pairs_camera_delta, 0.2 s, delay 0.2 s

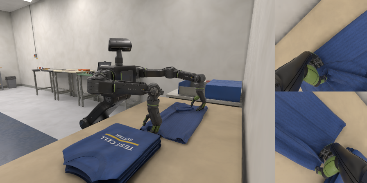R 55 197 864, -52 70 49, 66 69 -28, 33, tips 15 23 124, 21 71 125, 4 71 125, -13 71 121, -28 73 109. L 438 120 1205, -45 77 46, -71 -61 33, 33, tips 15 -23 125, 21 -70 125, 4 -70 126, -13 -71 121, -28 -72 109. Base. Camera 1202, 0 -98 -21

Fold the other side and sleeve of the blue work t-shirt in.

R: position x=+3 y=-2 z=-3 grip=-1 thumb thumb_x=+0 thumb_y=+0 thumb_z=+0 index index_x=+0 index_y=-1 index_z=+0 middle middle_x=-1 middle_y=+1 middle_z=+1 ring ring_x=+0 ring_y=+0 ring_z=+0 little little_x=+0 little_y=+0 little_z=+0 | L: position x=+4 y=-2 z=-3 grip=-1 thumb thumb_x=+0 thumb_y=+0 thumb_z=+0 index index_x=+0 index_y=+0 index_z=+0 middle middle_x=+0 middle_y=+0 middle_z=+0 ring ring_x=+0 ring_y=+0 ring_z=+0 little little_x=+0 little_y=+0 little_z=+0
